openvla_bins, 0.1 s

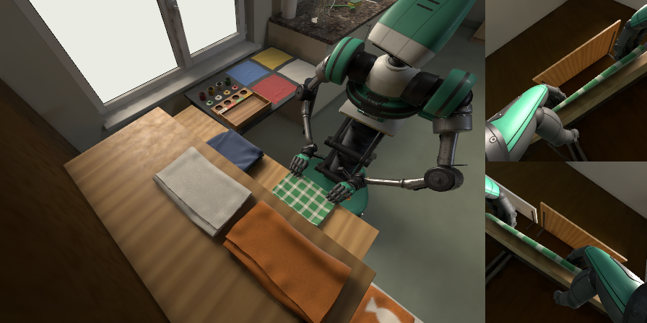R 279 73 1116, -48 86 -14, -23 -28 -93, 57, tips 15 11 124, 21 83 125, 4 83 125, -13 83 122, -28 85 109. L 411 178 1036, -74 68 1, 36 38 85, 57, tips 15 -11 124, 21 -83 125, 4 -83 125, -13 -84 121, -28 -86 109. Base. Camera 949, -6 -58 -81

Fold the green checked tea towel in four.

128 129 128 123 124 131 153 128 128 128 128 128 128 128 128 128 128 128 128 128 128 128 128 128 128 123 124 131 153 128 128 128 128 128 128 128 128 128 128 128 128 128 128 128 128 128 128
